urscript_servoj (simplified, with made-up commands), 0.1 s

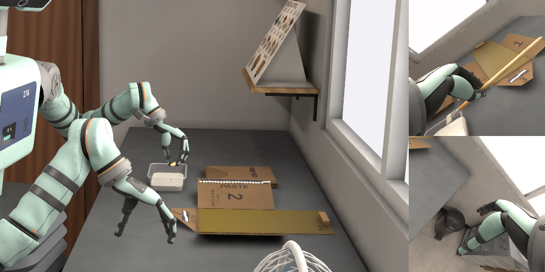R joints 30 36 -3 130 82 -137 84, 460 -250 143, 0 0 -100, 100 0 0, 81, tips 13 -10 103, 18 89 104, 3 90 105. L joints 3 53 13 136 80 -100 78, 402 324 122, 5 -25 -97, -98 -18 0, 5, tips 12 -30 105, 18 -47 105, 4 -49 105. Torso joints 225. Base. Camera 734 -1392 606, -14 96 -23, 99 15 3
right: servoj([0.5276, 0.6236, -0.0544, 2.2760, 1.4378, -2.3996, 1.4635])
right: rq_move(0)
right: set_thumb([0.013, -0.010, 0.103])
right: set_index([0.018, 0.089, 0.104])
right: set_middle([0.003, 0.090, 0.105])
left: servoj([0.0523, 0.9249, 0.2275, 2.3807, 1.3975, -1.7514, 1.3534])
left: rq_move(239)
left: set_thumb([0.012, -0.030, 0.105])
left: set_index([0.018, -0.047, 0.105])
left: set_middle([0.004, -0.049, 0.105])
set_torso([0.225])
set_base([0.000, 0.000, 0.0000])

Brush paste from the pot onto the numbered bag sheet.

right: servoj([0.5272, 0.6225, -0.0553, 2.2749, 1.4354, -2.3990, 1.4622])
left: servoj([-0.0933, 0.9290, 0.3865, 2.3360, 1.4165, -1.7243, 1.1587])
left: rq_move(255)
left: set_thumb([0.013, -0.040, 0.102])
left: set_index([0.018, -0.042, 0.104])
left: set_middle([0.004, -0.046, 0.103])
set_base([0.000, 0.000, -0.0002])
